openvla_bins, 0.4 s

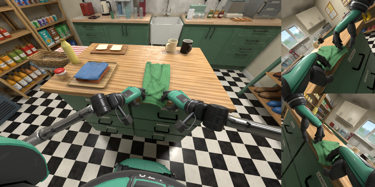R 129 55 478, -16 36 92, -43 -86 27, 29, tips 15 29 125, 21 69 126, 4 75 125, -13 66 121, -28 67 109. L -3 42 495, 29 39 88, -62 77 -14, 30, tips 15 -29 125, 21 -68 126, 4 -80 125, -13 -66 122, -27 -67 109. Base. Head 9 43. Camera 1307, -2 -65 -76

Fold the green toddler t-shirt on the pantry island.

126 125 128 134 127 129 41 128 131 129 128 127 128 128 124 128 128 127 128 128 128 128 131 126 128 131 131 126 46 128 124 128 128 130 129 128 132 128 128 128 128 128 128 128 128 128 128 128 128
